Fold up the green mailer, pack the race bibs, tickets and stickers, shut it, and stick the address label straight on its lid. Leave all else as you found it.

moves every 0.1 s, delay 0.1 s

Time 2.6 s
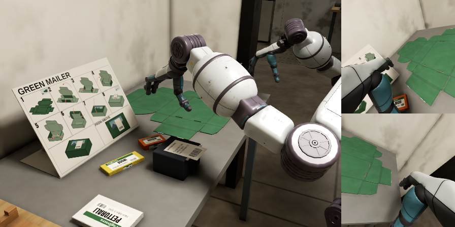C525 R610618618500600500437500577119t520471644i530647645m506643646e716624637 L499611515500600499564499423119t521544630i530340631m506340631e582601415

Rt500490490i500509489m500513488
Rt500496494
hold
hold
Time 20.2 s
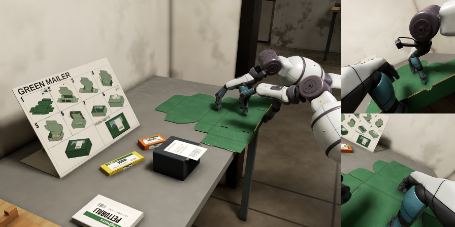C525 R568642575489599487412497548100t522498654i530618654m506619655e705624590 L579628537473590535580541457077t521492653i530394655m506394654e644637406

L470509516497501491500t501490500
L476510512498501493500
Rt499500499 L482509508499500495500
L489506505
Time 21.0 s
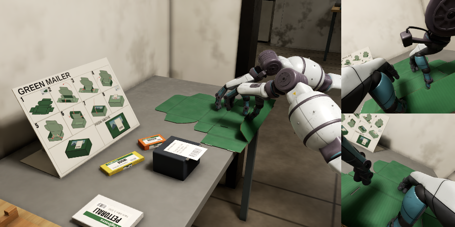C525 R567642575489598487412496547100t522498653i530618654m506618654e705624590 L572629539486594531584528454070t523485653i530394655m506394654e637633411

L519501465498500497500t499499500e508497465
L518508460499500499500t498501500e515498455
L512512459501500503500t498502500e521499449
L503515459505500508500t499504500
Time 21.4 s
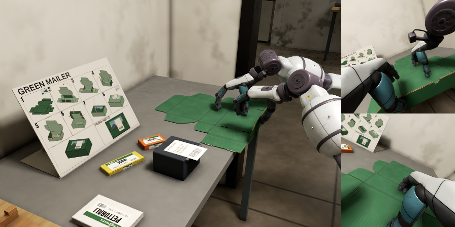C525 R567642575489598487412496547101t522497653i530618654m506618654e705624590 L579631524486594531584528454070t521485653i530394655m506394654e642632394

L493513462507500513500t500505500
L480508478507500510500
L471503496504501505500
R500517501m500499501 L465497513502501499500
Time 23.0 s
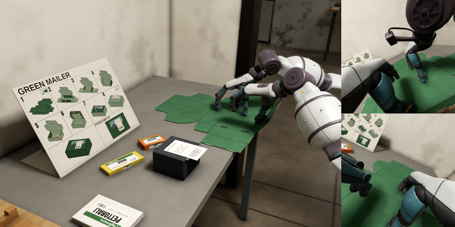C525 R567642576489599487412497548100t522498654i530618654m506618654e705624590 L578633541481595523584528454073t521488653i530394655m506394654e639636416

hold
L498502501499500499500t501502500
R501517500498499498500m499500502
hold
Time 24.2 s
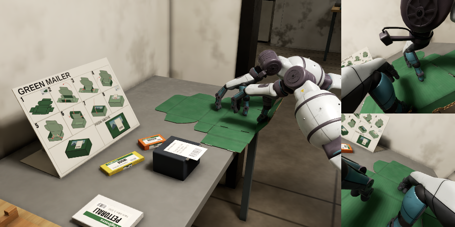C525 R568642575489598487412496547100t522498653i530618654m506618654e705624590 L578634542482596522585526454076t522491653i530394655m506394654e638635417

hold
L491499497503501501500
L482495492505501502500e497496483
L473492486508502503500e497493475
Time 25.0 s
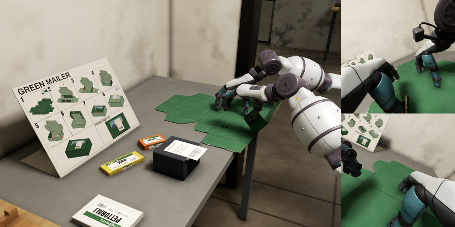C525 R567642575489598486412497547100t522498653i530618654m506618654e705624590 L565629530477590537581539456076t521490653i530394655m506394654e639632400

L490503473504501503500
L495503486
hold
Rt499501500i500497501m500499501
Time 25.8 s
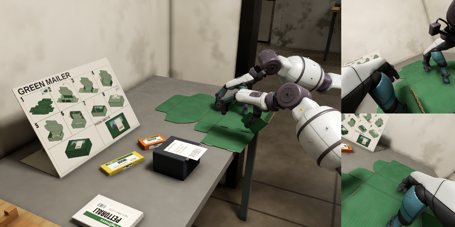C525 R568642575490599486412498547093t522501654i530609656m506620654e705624590 L562629523476589539582540459079t521492653i530392655m505393654e642631393

R512500495499496499500t500510500i499500500m500494501 L484493504491482483500t500511500i500490500m500489500e475495545
R524496490499492499500t499502500i500504500m500498501 L482493504488477479500t500511500i500490500m500490500e469491558
R534494486499489500500t499495499i500506499 L482490503487475477500i500493500
R536494484498489500500t499487499i500509499m500504500 L483491502487475477500
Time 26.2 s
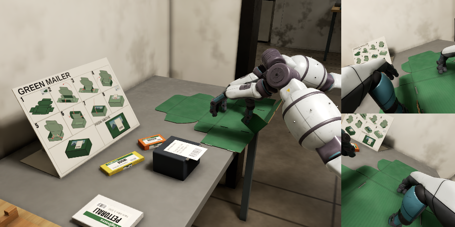C525 R576641572492599485408499539083t522509655i530611656m506615655e711626593 L556627523493597522598511482104t521504653i530380655m505381654e630629414

R528500488498492499500 L481491501491476476500
R514503493t500492499i500505499 L487495501495484484500
L494499501497493493500
L499502499
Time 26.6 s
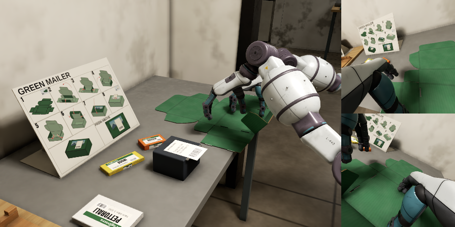C525 R583641569494598483405500533099t521498654i530617655m506618655e717627595 L552624523511598515599488504105t521505653i530379655m505380654e624623429

hold
hold
hold
R502500499501500501500 L497498500499496496500
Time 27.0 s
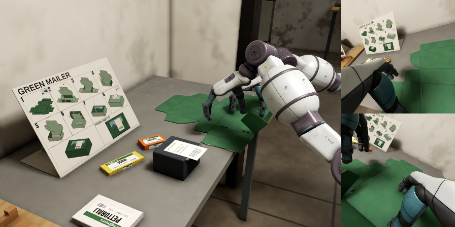C525 R584641568494598483405500533100t521498653i530618654m506618655e717627595 L552624523511598514599488504105t521505653i530379655m505380654e623623430

R504501497501499502500 L493496500500490491500
R504503497 L486495501503484484500
R503507498 L480498501507480478500
L476500500513479476500
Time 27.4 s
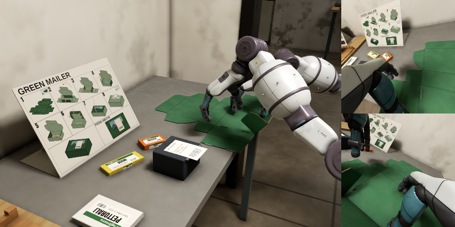C525 R585641567492598484405498532100t521498653i530618654m506618655e718628595 L549623523524595519594472519105t521505653i530379655m505380654e621621437

L475502500517479478500
L476503499520479480500e501498517
R501501500 L477503500521480481500e498497504
L478504499522480481500e499499499
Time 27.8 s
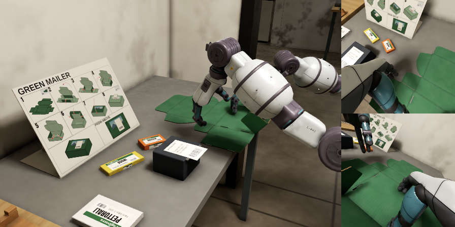C525 R585642567492598484405498532100t521498653i530618654m506619654e719628595 L538622525542572555568435533105t521505653i530379655m505380654e620617449

Rm499500500 L479505500522480481500e500500495
Rm499499500 L481509502521481483500e504505497
L485514502518484485500e505507496
L492516503511490491500e505508494
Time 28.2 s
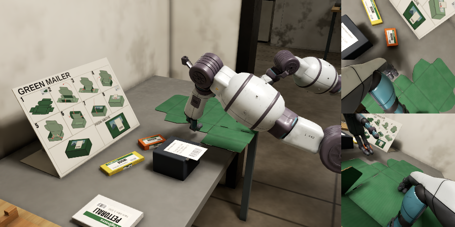C525 R585642567492598484405498532100t521498653i530618654m506619654e719628595 L530624526539541583541412524105t521505653i530379655m505380654e620618448

L497514502e503505491
L500508501e502503493
hold
L500501500
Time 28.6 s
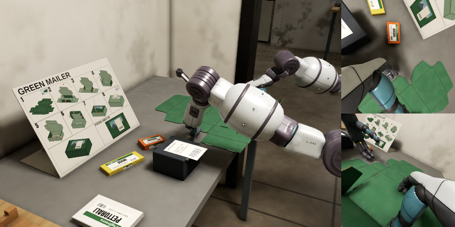C525 R585642567492598484405498532100t521498653i530618654m506619654e719628595 L530628527537537585538410523105t521505653i530379655m505380654e621619445

hold
R500501500501500500500
R501503499502500504500
R503504499504501507500m500499501
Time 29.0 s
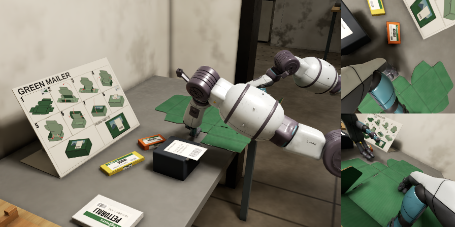C525 R585642567490598485405495532100t521498653i530618654m505618654e720629595 L530628527537537585538410523105t521505653i530379655m505380654e621619445

R504506498505500509500
R504508498505500510500
R504511497505500511500
R505513497505500511500m500499500
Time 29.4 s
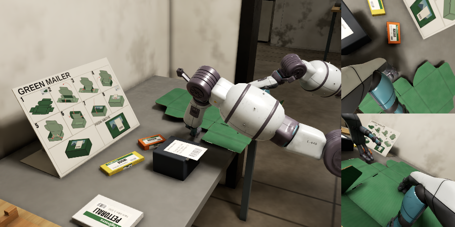C525 R586641567478597492407481531100t522498653i530618654m506618655e727632594 L530627527537537585538410523105t521505653i530379655m505380654e621619445

R504514497506500511500
R504514498505500511500
R502515499m500498500
R500516500501500504500t499497500m500497500
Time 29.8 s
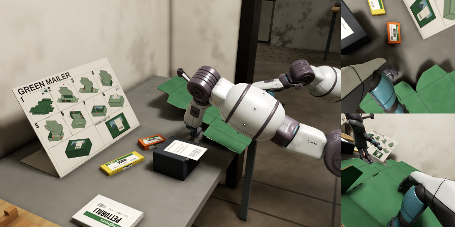C525 R587641566466594498410468530099t522500654i530618654m506621654e734636593 L530627527537537585538410523105t521505653i530379655m505380654e621619445

hold
Rm500496500
Rt500495499m500495501
hold
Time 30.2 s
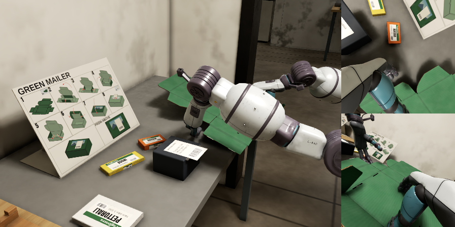C525 R587641566465594499410467530099t521500654i530618654m506620654e734636592 L530627527537537585538410523105t521505653i530379655m505380654e621619445

Rm500494501 L499501502
Rt500495499 L503498506501500502500
Rt499494499m500494501 L509496511502500503500
Rm500494501 L514497519
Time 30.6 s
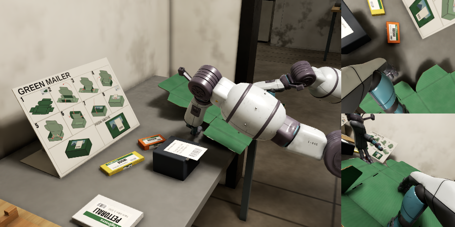C525 R587641566465594499410467530099t521499653i530618654m506620654e734636592 L531627528536537586540411522105t521505653i530379655m505380654e622620445

L515497525501499501500e506506503
Rt500494499m500494501 L515489523499499501500e499500496
Rm500493501 L514479514496499502500e496496495
L513471510494498503500e494494501
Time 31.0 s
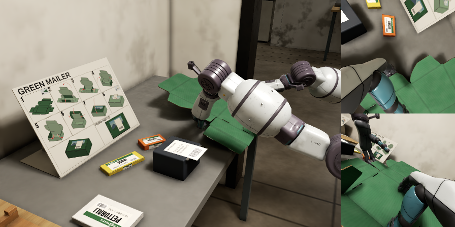C525 R587641566465594499410467530100t521498653i530618654m506619654e734636592 L538621537533539586542413524106t521505653i530379654m505380654e624622445

Rt499494499 L515471512492498504500
L517476520487496507500
Rt500494499 L519480528483495510500i500501500
L521488535480494510500e487480513
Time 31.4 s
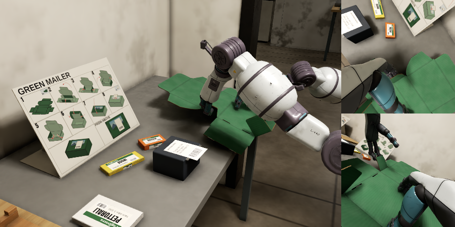C525 R587640566465594499410467529100t521498653i530618654m506618655e734636592 L545612543524556579548422541106t521505653i530379654m505379654e621619449

L521495537480494510500m501500500e485477514
L518503536482494510500e486477517
L516509536484495509500i500501500e487477517
L512512533486496507500m500501500e484473514
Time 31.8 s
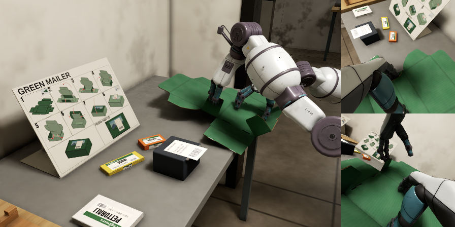C525 R587641566465594499410467529100t521497653i530618654m506618655e734636592 L552612555510575565553441561106t521505653i530379654m506379654e617612454

L509514529488496506500e488476515
Rm499495500 L506517523491497504500e492482513
L504517520494498503500e494485509
L501517517496499502500e493486505
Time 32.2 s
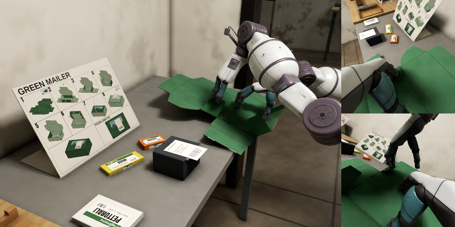C525 R587641566465594499410467529100t521497653i530618654m506617654e734636592 L556618566499586552554457572106t521505653i530380654m506379654e611601461

Rt500495499 L501517515497499502500i500499500e493486505
Rt500495500 L500515512497499501500e495489505
Rm499496501 L500512510498499501500e497491505
L500508506
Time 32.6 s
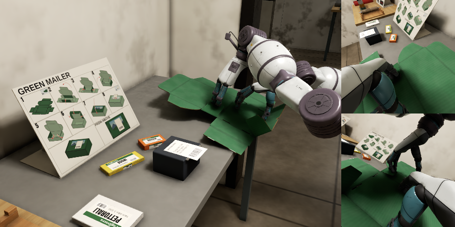C525 R587641566465594499410467529099t521498654i530618654m506617654e734636592 L556624571497588548554461575106t521505653i530379654m506379654e609596463

Rt500495499 L499504503m499501501
Rm499497500
hold
Rm500497500 L498501500
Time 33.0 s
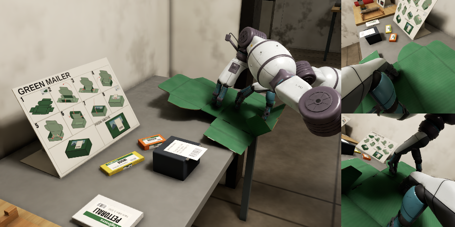C525 R587641566465594498410467529099t521498654i530618654m505617654e734635592 L557624571496588548554462575106t521505653i530379654m505380655e609596463

L497494493502501498500
R499516501500500501500 L495486485505502496500m500500499
Rm499497501 L492478476509503495500m500499499
R499516500m499498501 L490475470511504494500
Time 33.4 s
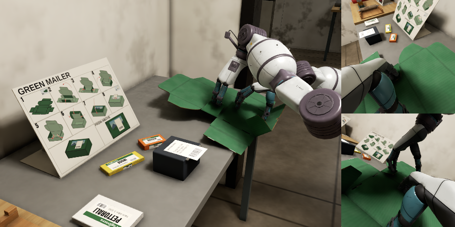C525 R587641566466594498410468529099t522498654i530618654m506617654e734635593 L556618566501585553554455571105t521505653i530379654m505380654e608597457

L486479465513505492500e494506456
L482487463515506490500e497509453
L477500461517506489500e502515451
Rt500494498 L473509462519506488500e507518455
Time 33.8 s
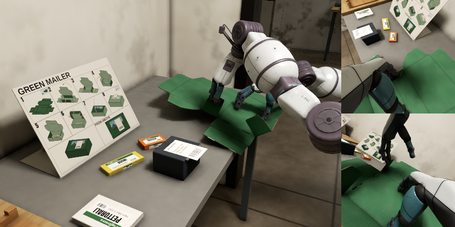C525 R587641566465594499410467529099t521498654i530618654m505618655e734636593 L550611552514571569552435556106t521505653i530379654m505379654e607600438

L469520468520506485500
L467529476520506481500
L467537487518506478500
Rm500498500 L470539496516505477500
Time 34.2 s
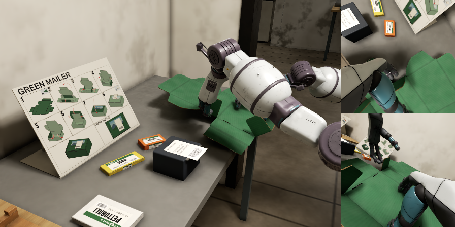C525 R587641566465594499410467529100t521498652i530618654m505618655e734636592 L539619541535544583537412531106t521505653i530379654m505379654e610606431

R499516501 L484528511511503484500
Rt500495500 L497515523505501492500
L507503531501500498500
R499516501m501499501 L510500531500500500500
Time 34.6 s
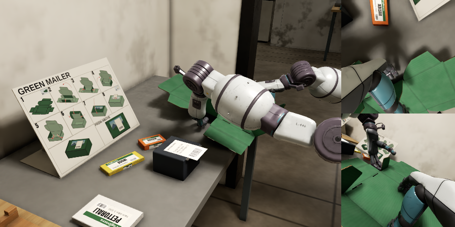C525 R587641566466594499410467529100t521498653i530618654m506618654e734636592 L537625548544528586523405519106t521505653i530379654m505379654e610606440

L511498524503500505500
L512495515508500510500
Rm500499501 L513491502514501516500
L515489493518502521500
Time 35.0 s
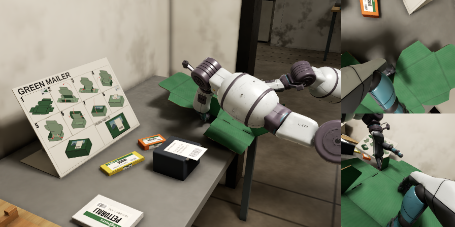C525 R587641566465594499410467529100t522498653i530618654m506618654e734636592 L542622555541525588535407510107t521505653i530377654m505379654e615612438

Rm499499501 L518491488521503525500i500503501
L520494486523504526500i500505501e538541459
Rm499500501 L521497484523505527500i500506502m501500500
L521499484523505528500i500508502
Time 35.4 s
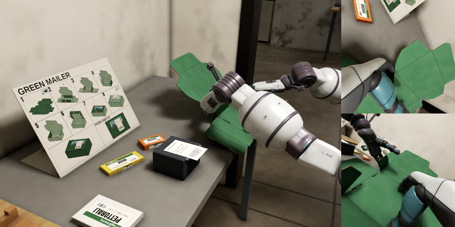C525 R587640566463593500411465529100t521497653i530618654m506617654e735636592 L550619549539514591567427482108t521505653i530375653m505378654e629628422

L521502484521505527500i500508502
Rm499501502 L521505485519504525500i500508502m500501501
Rt501496500 L519507488516503522500i500508502m500502501
Rt501497500m499502502 L516509491514502520500
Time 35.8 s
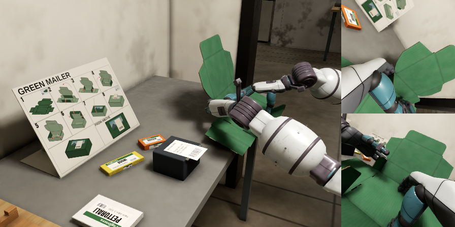C525 R587641566463593500411465529100t520496653i530618654m506617654e735636592 L559619542541505591585462464107t521505653i529379655m506378655e645640415

L513508494510501516500i501506501m500503500
L510508496507501512500
Rm498504501 L505505498504501506500
Rt502498499 Li501502500m500503500
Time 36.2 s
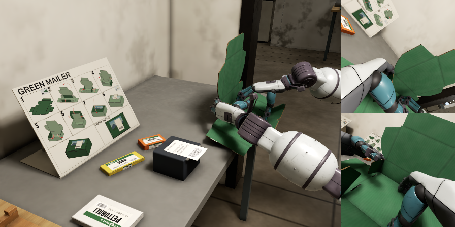C525 R587641566464593499411465528100t520496653i530618654m507616655e735636592 L563621540541503591590483460104t521505653i530383655m506378655e653645415

Li501501500
Rm498505501 Li501500500
Rt503499500m497505501 L498502503500500498500i500499500
L492500506496500492500m500504500
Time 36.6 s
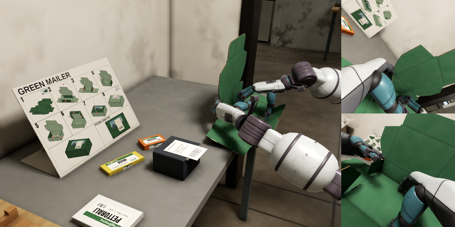C525 R587641566464593499410466528101t520496652i530618654m507617654e735636592 L563621540542502591590483459105t521505653i531382655m506378655e653645415

Rt503499501m497505501 L485497511491500483500i500499500
Rt503499501m497505501 L476495515485499475500
L472496518480497469500i500499500
Rt504499500 L470498519477496467500i499499500
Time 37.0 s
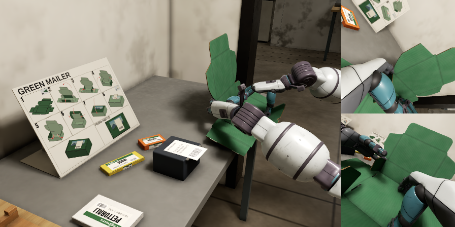C525 R588641566465594499410467528101t520497654i530618654m505619655e734636593 L556618544541505591580449467105t521505653i530380655m506380654e639636416

L470502515476494469500
Rm499503500 L470504499480495476500
L470505481485497484500m501500500
L473504466488500493500m500498500
